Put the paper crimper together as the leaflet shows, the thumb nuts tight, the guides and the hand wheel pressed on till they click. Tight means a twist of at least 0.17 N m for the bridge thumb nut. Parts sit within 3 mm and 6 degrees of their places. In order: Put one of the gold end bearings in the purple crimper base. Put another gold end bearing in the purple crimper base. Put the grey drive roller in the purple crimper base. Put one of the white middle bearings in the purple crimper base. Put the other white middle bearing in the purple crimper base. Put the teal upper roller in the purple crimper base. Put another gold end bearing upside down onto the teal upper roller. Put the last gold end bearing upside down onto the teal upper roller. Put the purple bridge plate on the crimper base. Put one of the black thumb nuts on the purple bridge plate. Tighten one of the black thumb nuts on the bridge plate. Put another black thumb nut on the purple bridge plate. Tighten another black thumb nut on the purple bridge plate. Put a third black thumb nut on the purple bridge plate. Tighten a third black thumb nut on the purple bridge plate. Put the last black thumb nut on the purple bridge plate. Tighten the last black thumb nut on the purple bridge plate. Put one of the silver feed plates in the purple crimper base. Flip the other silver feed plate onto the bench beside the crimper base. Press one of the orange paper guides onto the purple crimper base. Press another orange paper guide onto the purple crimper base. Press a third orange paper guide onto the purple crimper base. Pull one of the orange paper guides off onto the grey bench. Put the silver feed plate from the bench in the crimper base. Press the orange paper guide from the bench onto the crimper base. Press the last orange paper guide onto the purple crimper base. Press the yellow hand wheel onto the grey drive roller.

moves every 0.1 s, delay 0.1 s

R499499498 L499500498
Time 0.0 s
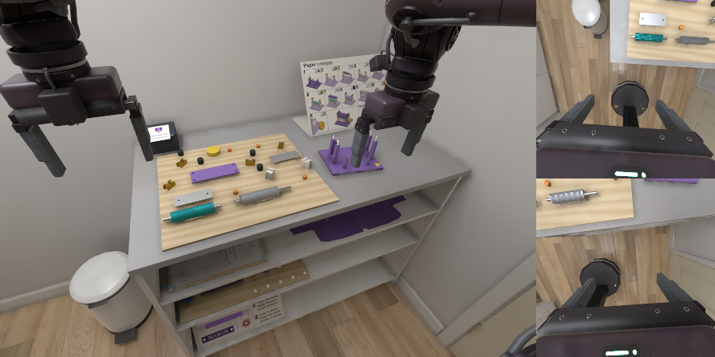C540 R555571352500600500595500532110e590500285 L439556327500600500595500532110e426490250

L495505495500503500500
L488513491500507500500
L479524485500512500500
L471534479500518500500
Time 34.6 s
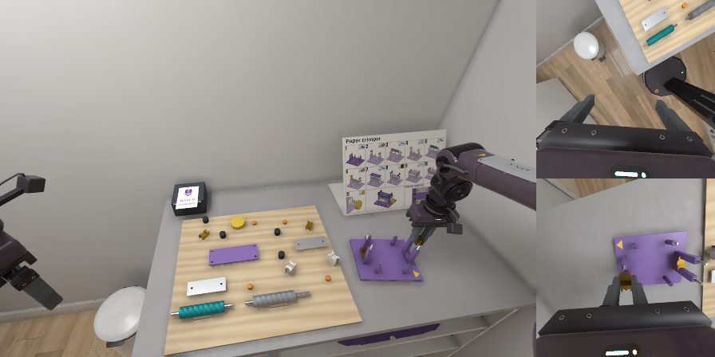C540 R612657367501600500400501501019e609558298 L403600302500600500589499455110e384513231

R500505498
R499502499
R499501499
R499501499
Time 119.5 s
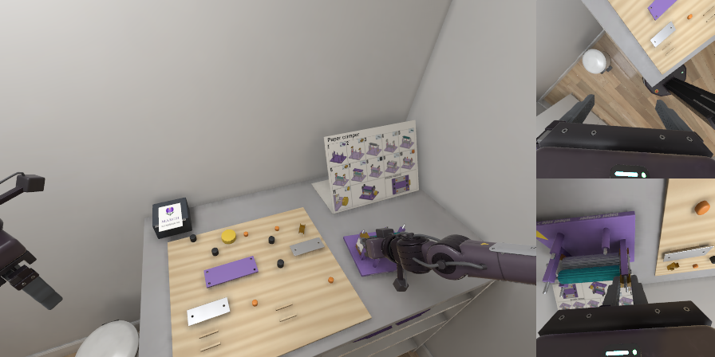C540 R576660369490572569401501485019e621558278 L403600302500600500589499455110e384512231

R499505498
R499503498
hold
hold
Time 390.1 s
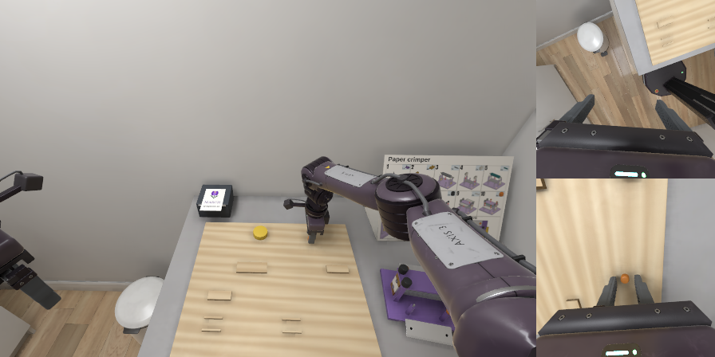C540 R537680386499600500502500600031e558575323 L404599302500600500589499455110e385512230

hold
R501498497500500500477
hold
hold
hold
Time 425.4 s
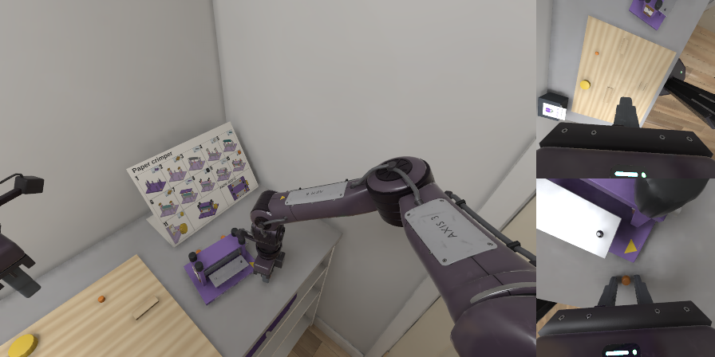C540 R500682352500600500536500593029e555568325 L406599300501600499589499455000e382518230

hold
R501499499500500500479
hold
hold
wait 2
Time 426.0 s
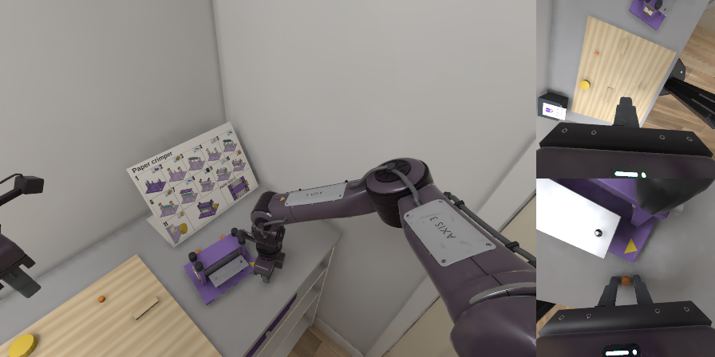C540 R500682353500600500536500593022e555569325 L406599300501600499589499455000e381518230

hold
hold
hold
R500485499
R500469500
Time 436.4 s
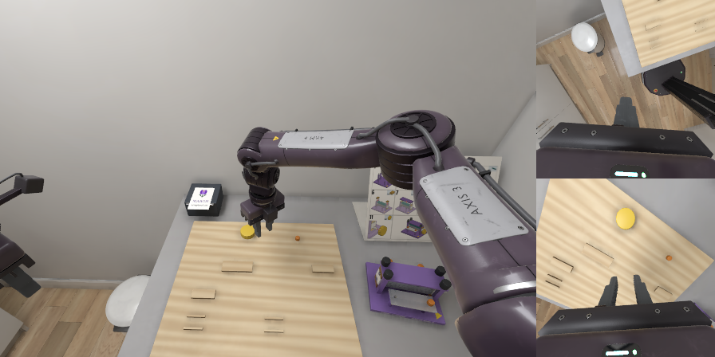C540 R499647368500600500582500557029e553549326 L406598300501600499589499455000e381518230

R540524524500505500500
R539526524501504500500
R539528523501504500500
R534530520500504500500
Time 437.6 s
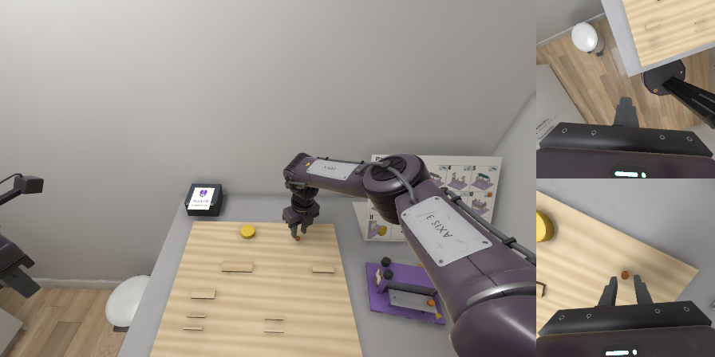C540 R526674386500600500588500547029e553567325 L406598300501600499589499455000e381518230

R500506498
R499512497
R500514496
R500512497
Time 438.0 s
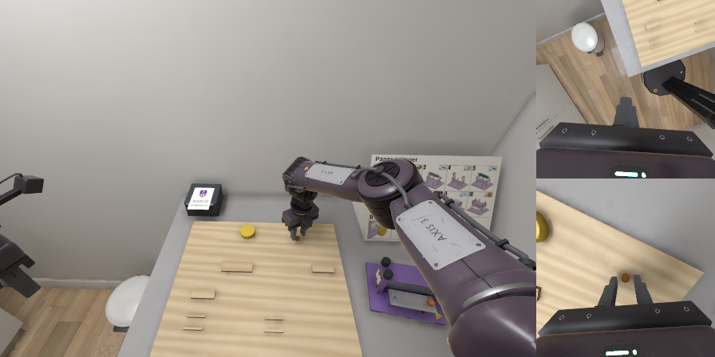C540 R526678386500600500588500547029e551569324 L405598300501600499589499455000e381518230

R501507498
hold
hold
R502499497500500500480
hold
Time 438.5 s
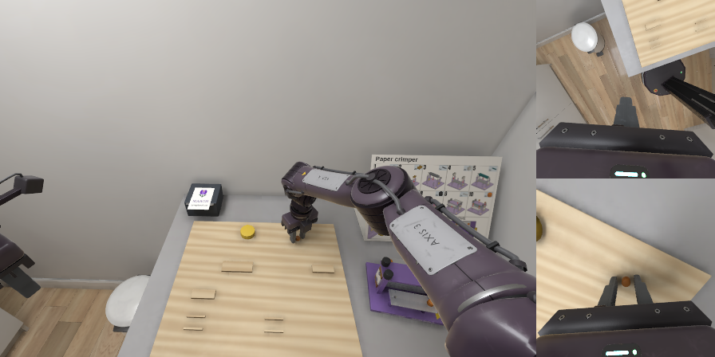C540 R525680386500600500588500547029e549572324 L406598300501600499589499455000e381518230

hold
hold
hold
hold
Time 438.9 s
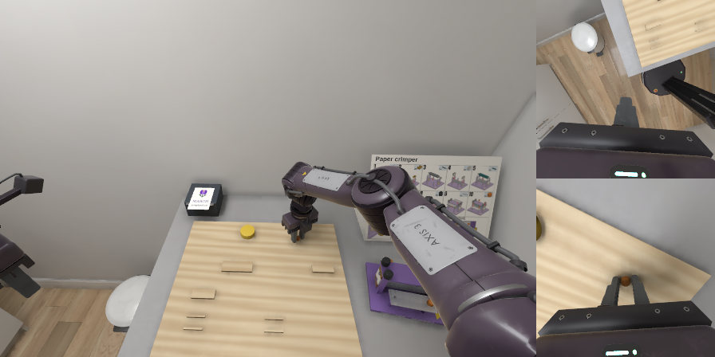C540 R526680386500600500588500547015e549572324 L405598300501600499589499455000e381518230

hold
R501498498500500500494
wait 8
R501499497
hold
R501499497
hold
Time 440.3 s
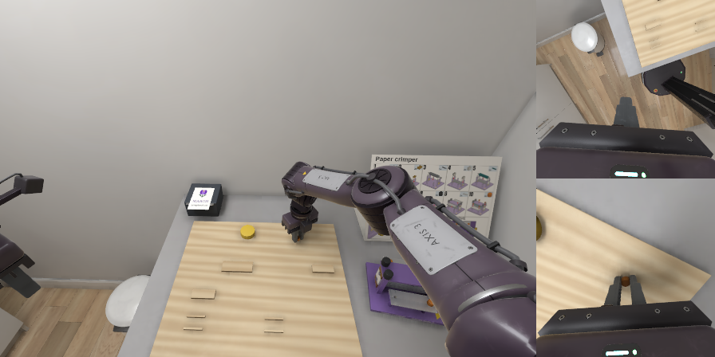C540 R526680385500600500588500547015e549572324 L406598300501600499589499455000e381518230

hold
R501486497
R503471497
R512459494500503500500
R523455488500507500500e539467501
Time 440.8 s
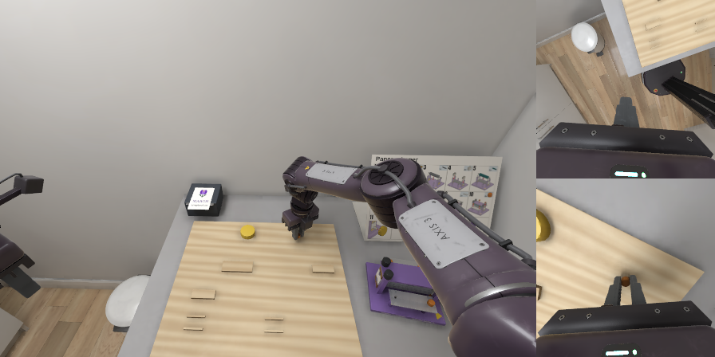C540 R526674385500600500588500547015e554568325 L406598299501600499589499455000e382518230

R535460482500511501500
R545469478499514501500
R549475476499516500500
R548477475499516500500
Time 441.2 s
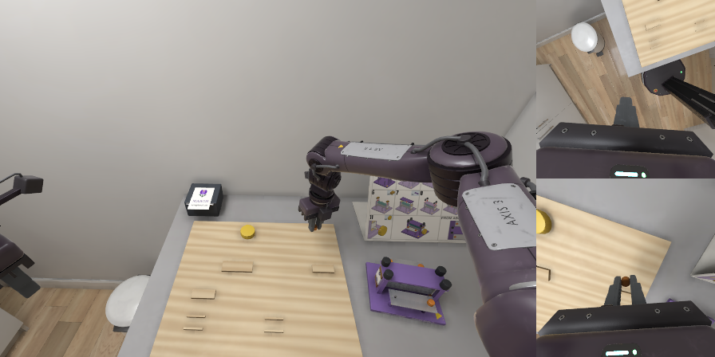C540 R540658379500600501594500533015e577555322 L406598299501600499589499455000e381518230

R545479471499516500500
R543482466500516500500e543493470
R541486460500514500500
R538490455499512500500
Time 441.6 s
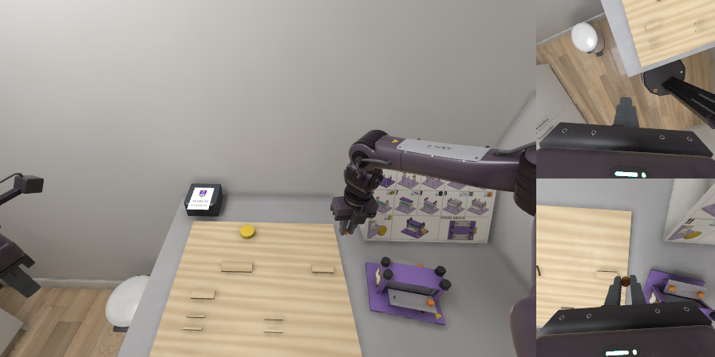C540 R560649366500600501600500509015e599551309 L405598300501600499589499455000e381518230

R534494452499510499500
R530497451500510499500
R528499450500510500500
R527502451500510500500
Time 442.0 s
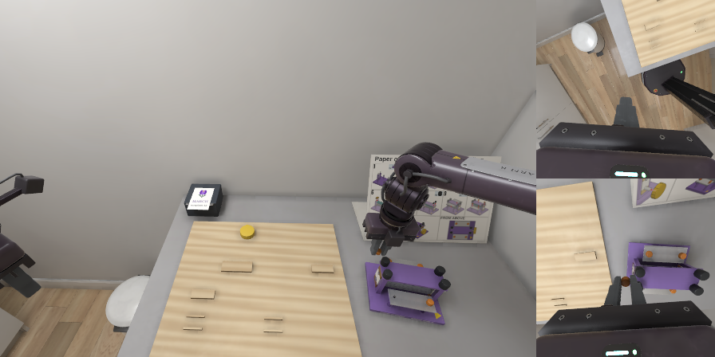C540 R575646347500600501600500492015e616554290 L405598300501600499589499455000e381518231

R520517460499508500500
R513531473499505500500
R506533488
R501527497
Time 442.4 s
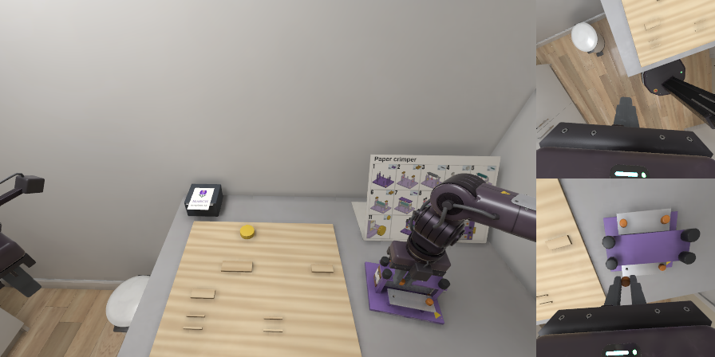C539 R584653330500600500598500480015e623557274 L405598300500600499589499455000e381518232

R500515500
hold
hold
R499498497
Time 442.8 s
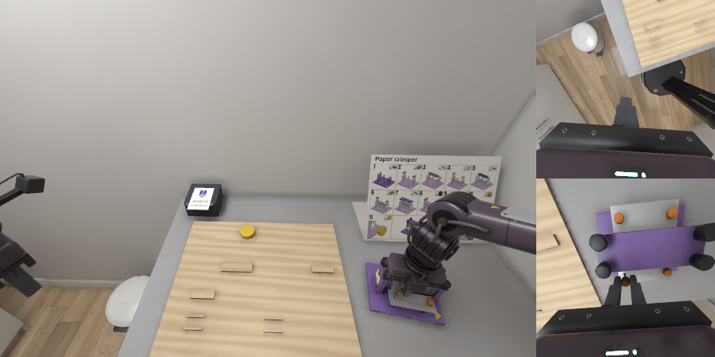C540 R585661329500600500598500480015e622557275 L405599300500600499589499455000e381518230

hold
hold
hold
hold
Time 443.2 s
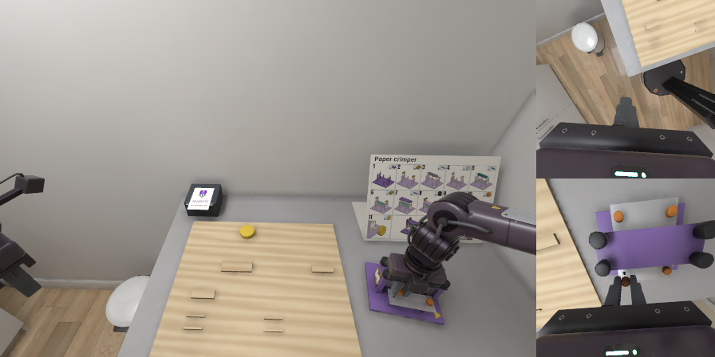C540 R584661329500600500598500480015e622557276 L405598300500600499589499455000e381518231

hold
R499503499
R498508500
R498507501
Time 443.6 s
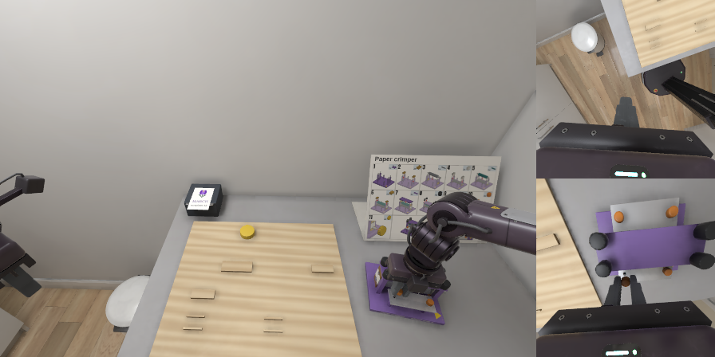C540 R584662329500600500598500480015e622557276 L405598300500600499589499455000e381518231

R499503500501500500500
R500503499
R500505498
R500504498
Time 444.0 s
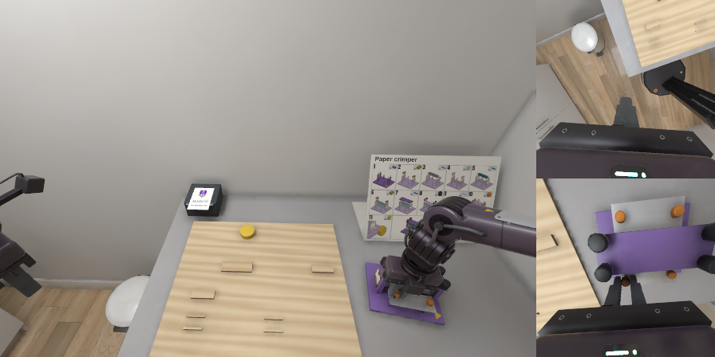C540 R584664330500600501598500480015e622557277 L405598300500600499589499455000e381518231

R499502499
R499504499
R500506499
R500504499
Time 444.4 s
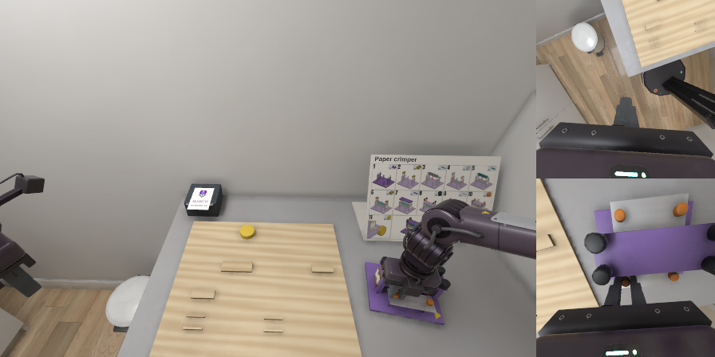C540 R584667330500600501598500480015e621557279 L405598300500600499589499455000e381518231

hold
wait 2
R500502499
R500504499
R500506499
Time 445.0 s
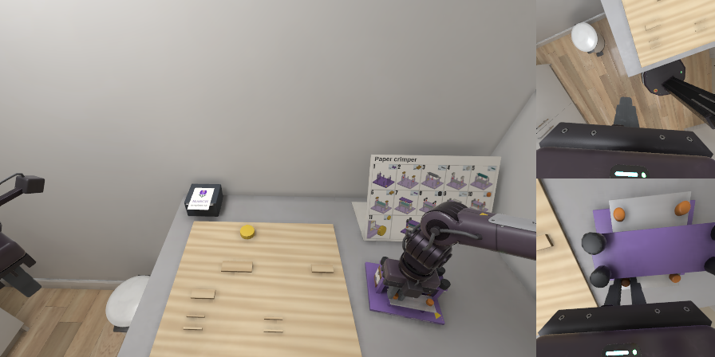C540 R584668330500600501598500480015e621557279 L405598300500600499589499455000e381518231

R499507499
hold
hold
R500502499
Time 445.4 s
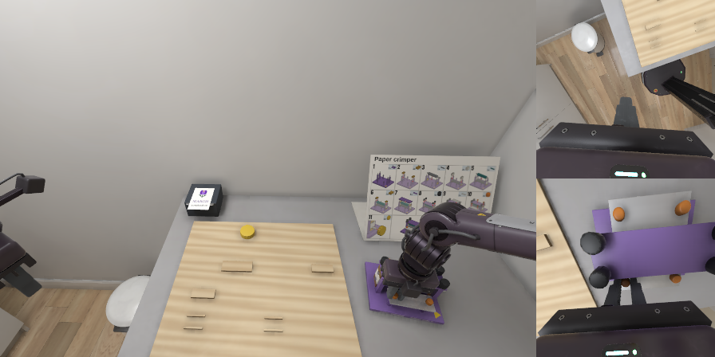C539 R584668330500600501598500480015e621557281 L405599301501600499589499455000e381518232

R500499499
R499496499
R499494499
hold
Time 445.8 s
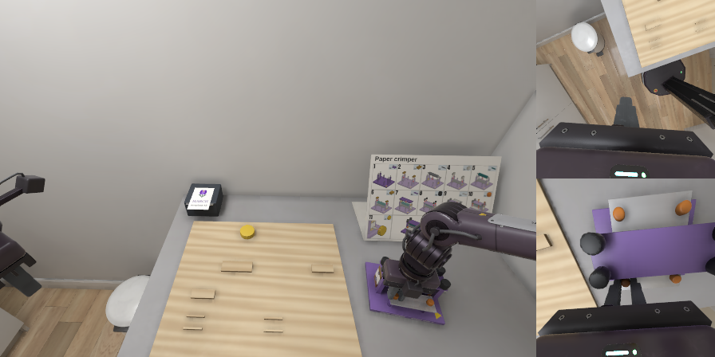C540 R584668329500600500598500480015e621557279 L405598300500600499589499455000e381518231

hold
hold
R499494499
R499494499500500500510
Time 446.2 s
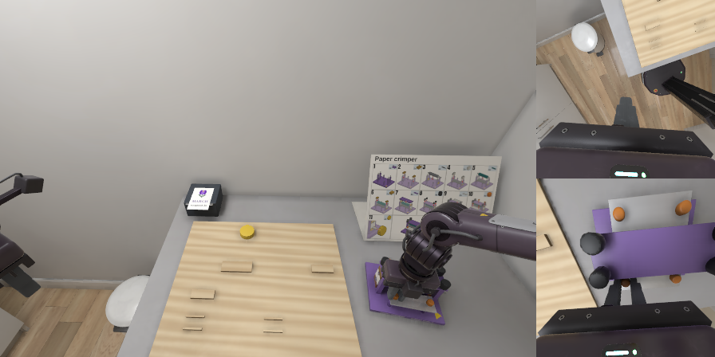C540 R584668329500600500598500480015e621557278 L405598300500600499589499455000e381518230

hold
hold
hold
hold
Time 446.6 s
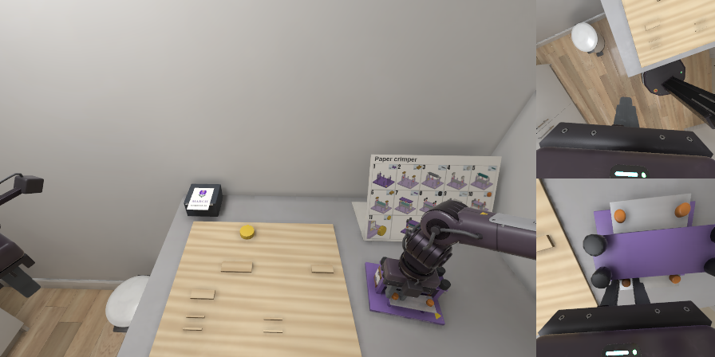C540 R584667330500600501598500480025e621557279 L405598300500600499589499455000e381518230

hold
R501499498
R500487499
R500472499
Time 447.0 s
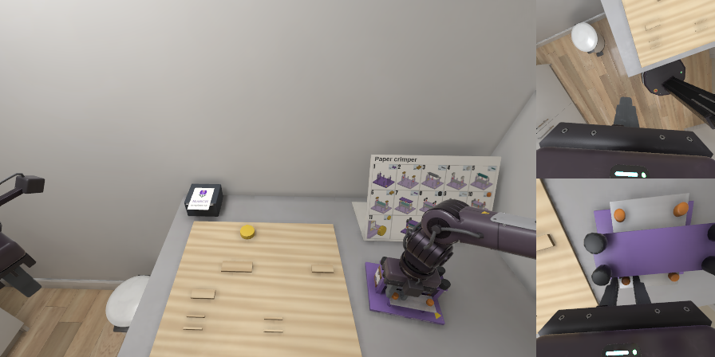C540 R584666330500600500598500480025e621557278 L405599300500600499589499455000e381518231

R498457500
R494451502499498499504
R484465512496487498500
R474484523493476496507
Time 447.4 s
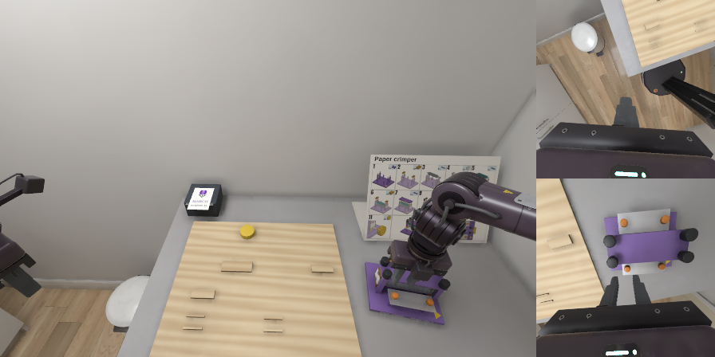C540 R582648331500600500599500484025e623557274 L405598300500600499589499455000e381518231

R469495530491470495500
R466499531490469495506e457488564
R466500530491469496500e449480560
R468498529492470495503e442478554
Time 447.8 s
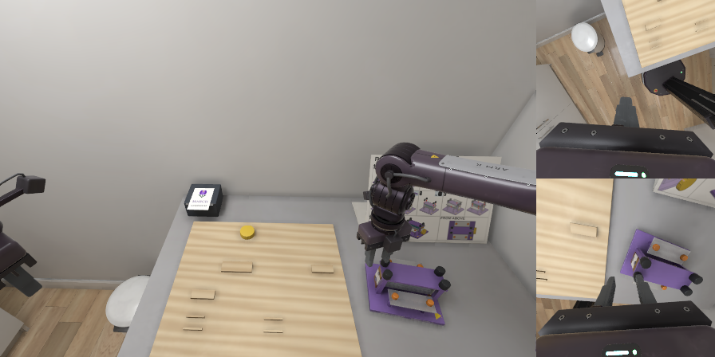C540 R569647344510599488596494529036e610553297 L405599300500600499589499455000e381518230

R468497529492470495500e434481548
R466499528491469496504e428485541
R465501528492469496500
R464503527492470495503
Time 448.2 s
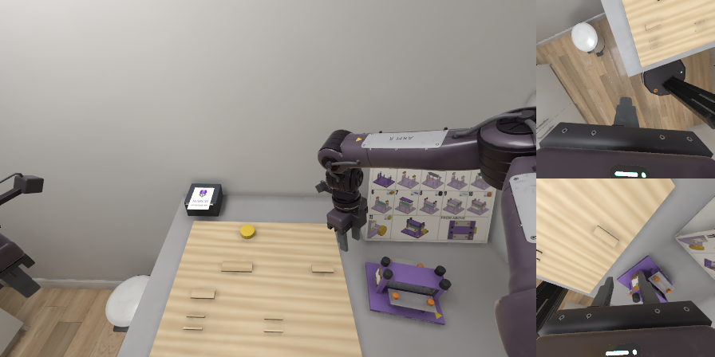C540 R555646358524596482571495570043e584544318 L405598300500600499589499455000e381518230

R465505524494470494500
R466505522497469493503
R471504519502469492500
R473504518505470491500
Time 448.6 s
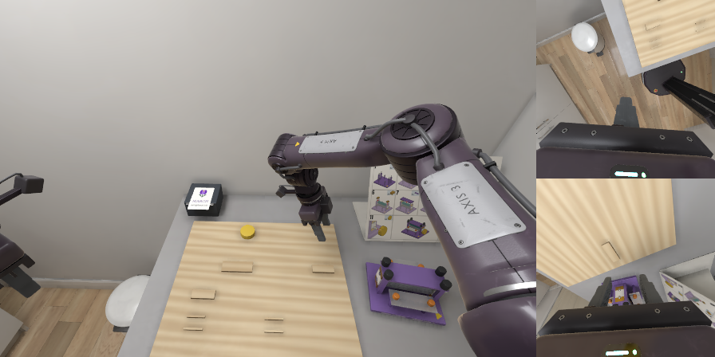C540 R540648368540591490532497595049e555547325 L406598299500600499589499455000e382518230

R474505517506470491500e460504497
R473506517507470491505e461503495
R472506517507470491500
R470507516506469491500e471509494
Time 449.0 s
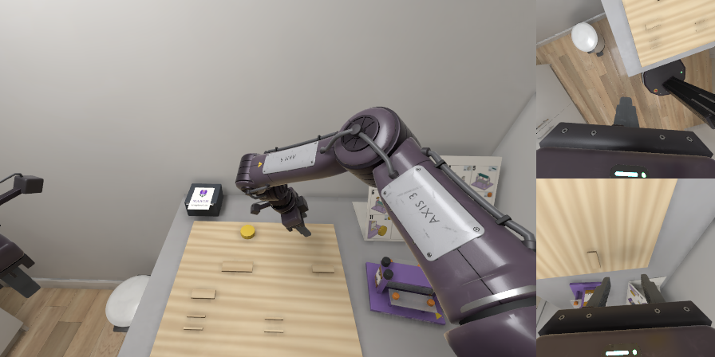C540 R527651377551584519486487598054e538548325 L406598300501600499589499455000e381518230

R469507515506470491500e480517496
R468508514506470491505e487522498
R468508514506470491500e492521498
R468508514507470491500e495521498
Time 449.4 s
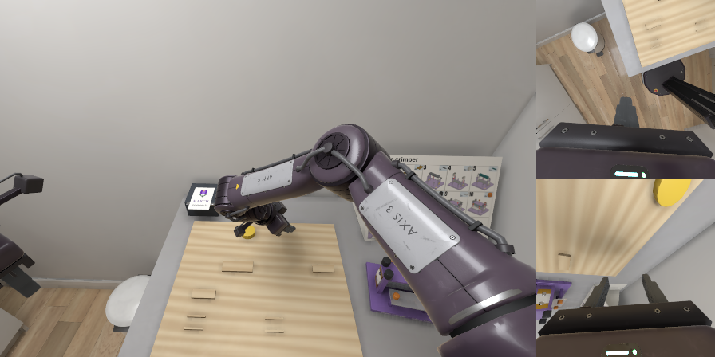C540 R513654384546574548441485580059e530553323 L406598300501600499589499455000e382518230

R466508513507469491500e500521499
R466508512506469491504e502519499
R466508512506470491500e503514500
R466509512506470492500e505513500
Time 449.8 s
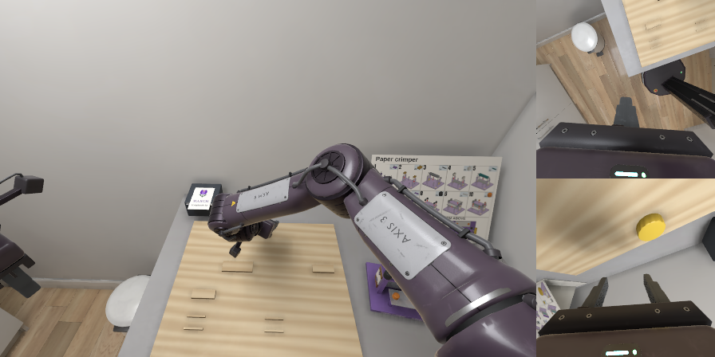C540 R497658390528563572410490543063e529561322 L406598300501600499589499455000e382518230

R468512511506471492500e505513500
R473515509505475493500e501515498
R484520505503485496500e502520497
R496523501501495499503e501524495
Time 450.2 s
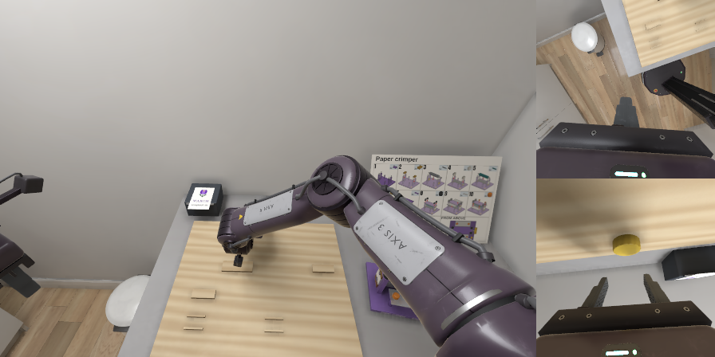C540 R483664395504555583400500505063e530566322 L406598300501600499589499455000e382518230

R502516499500499501500
hold
hold
hold
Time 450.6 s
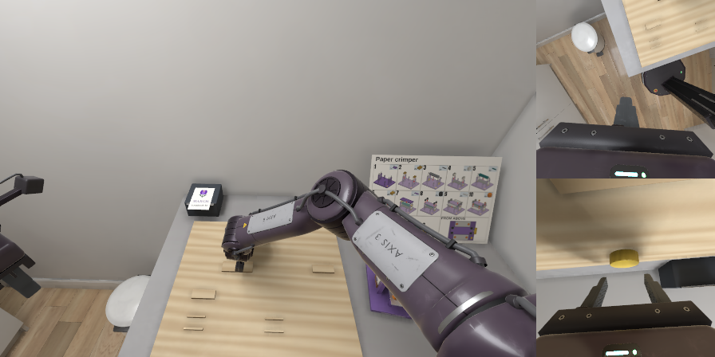C540 R483670395503555583400500503066e531572321 L406599300501600499589499455000e382518230

hold
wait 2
R502500500
R502500501
R502500500
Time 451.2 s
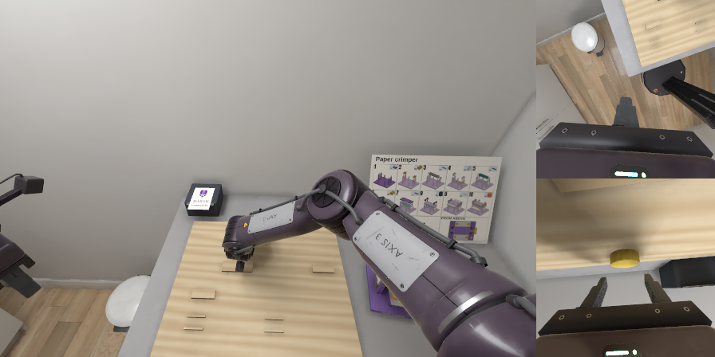C540 R483670395503555583400500503066e531572321 L406599300501600499589499455000e382518230

hold
hold
R500507499e497513496
R499516498501500500500e499522493
R500519498e499524492
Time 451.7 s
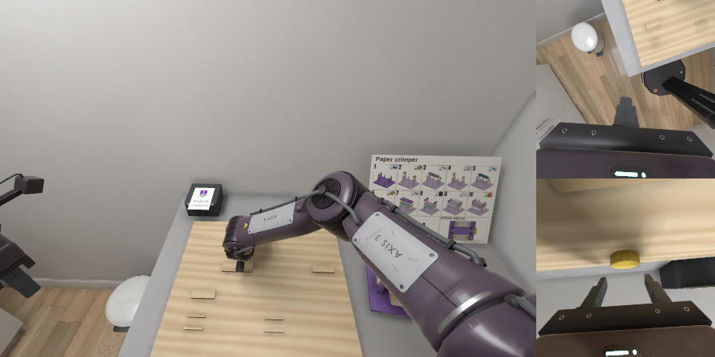C540 R483671395503555583400500503066e531574320 L406599300501600499589499455000e382518230

R502516499e499520493
R501509499e499513495
hold
hold
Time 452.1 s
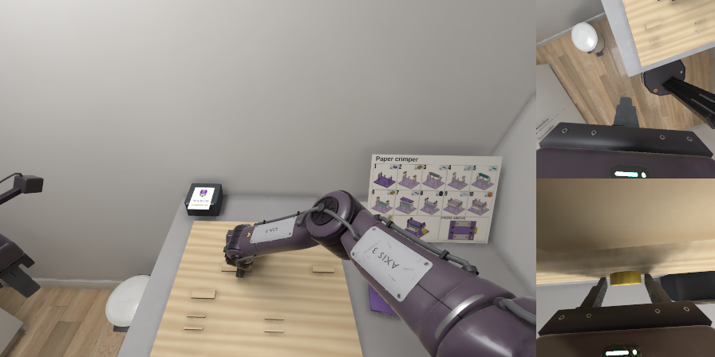C540 R482678395503554584400500503066e531581318 L406598300501600499589499455000e382518230

R502498499500500500476
hold
hold
hold
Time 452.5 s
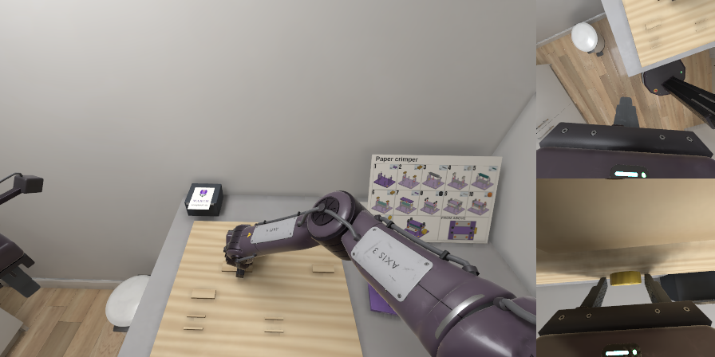C540 R483678395503554584400500503066e531581318 L406598300501600499589499455000e382518230

hold
hold
hold
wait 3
R501487499e509496504
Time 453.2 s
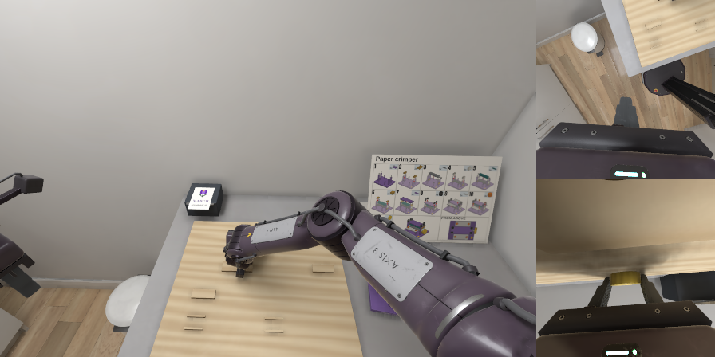C540 R483678395503555584400500503050e531581318 L406598300501600499589499455000e382518230

R501472499
R502457500
R502447499
R503442497
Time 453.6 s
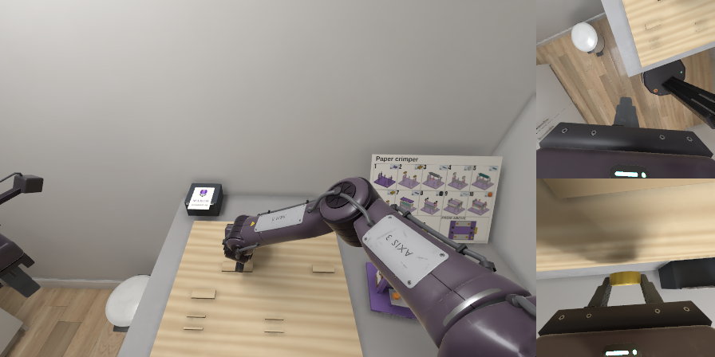C540 R483667395502555584400500503050e538574322 L406598300501600499589499455000e382518230

R504444494499501501500
R506459491493504506500
R507477489487506512500
R507490490482508517500
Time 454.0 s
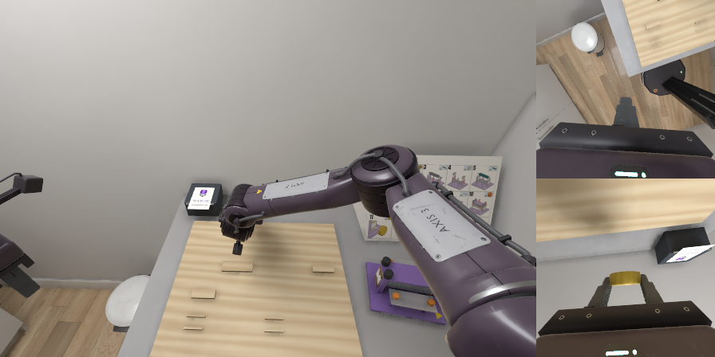C540 R484645393502558581400496505050e549563326 L406598300501600499589499455000e382518230

R504496491479509520500
R502499490477510521500e520500499
R502500489477510520500
R502499489477510520500
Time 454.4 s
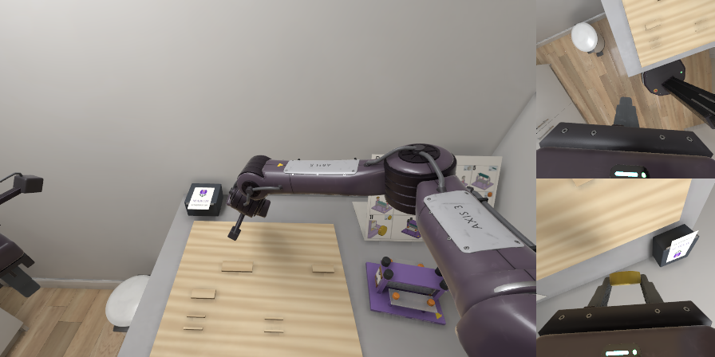C540 R485643388492579561407473523050e560562325 L405598300501600499589499455000e381518230

R502498489477509521500
R502497489477509521500
R502498489477509521500
R501498489478510521500
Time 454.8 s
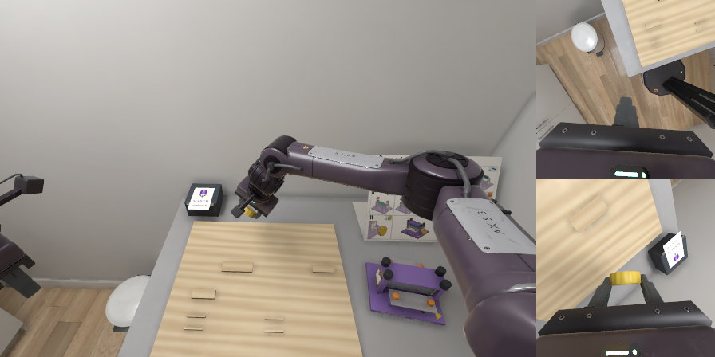C540 R485643384472590533423458548050e568565324 L406599300501600499589499455000e381518230

R501497489478510520500
R502496489479509519500
R502496490481508517500
R501498492486505513500
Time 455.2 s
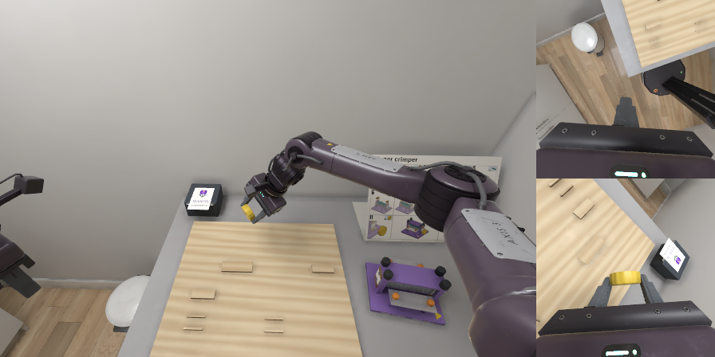C540 R485642380448585510445458572050e575570321 L405598300501600499589499455000e381518230

R501498495492503508500
R501499497
R500499498499500501500
R500499498
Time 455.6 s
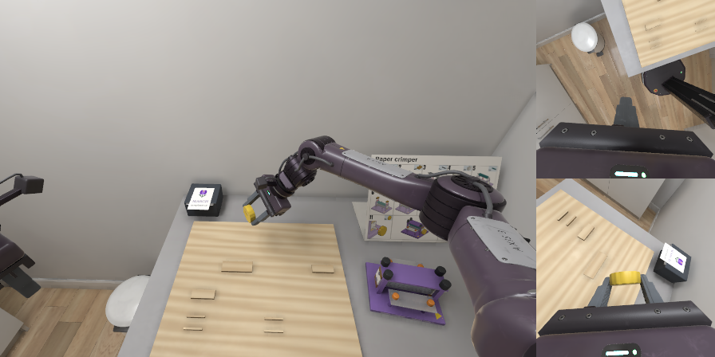C540 R486641378437578501455463581050e577573319 L405598300501600499589499455000e381518230

hold
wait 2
R500499498
hold
R499499498
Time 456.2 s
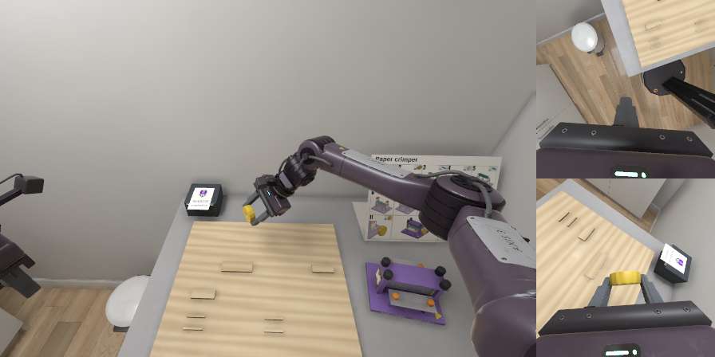C540 R486641378437578501455463581050e576573319 L405598300501600499589499455000e381518230

hold
hold
hold
B500499497
B498496489
